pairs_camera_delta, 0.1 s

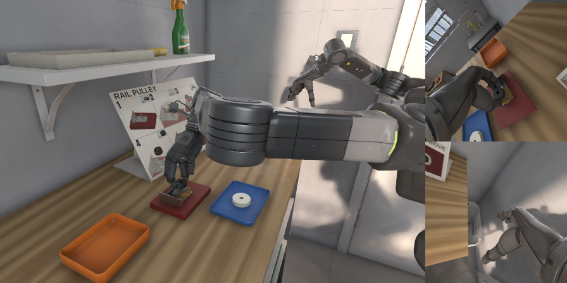R 365 -168 1007, 0 92 39, -52 -33 79, 96, tips 15 -12 123, 21 106 124, 4 106 125, -13 107 122, -28 104 102. L -87 104 659, -1 92 40, 52 -33 78, 23, tips 13 -27 124, 24 -65 125, 6 -66 125, -10 -42 56, -22 -42 51. Base. Camera 419, 0 -92 -39

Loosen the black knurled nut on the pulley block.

R: position x=+0 y=+0 z=-1 | L: position x=+0 y=+0 z=-1 rotation rx=-0.5 ry=-24.7 rz=-11.0 grip=-15 thumb thumb_x=+1 thumb_y=-12 thumb_z=-3 index index_x=-1 index_y=+3 index_z=-1 middle middle_x=-1 middle_y=+6 middle_z=-3 ring ring_x=+0 ring_y=+0 ring_z=+0 little little_x=+0 little_y=+0 little_z=+0 | base forward=+0 left=+0 turn_left=+0.0
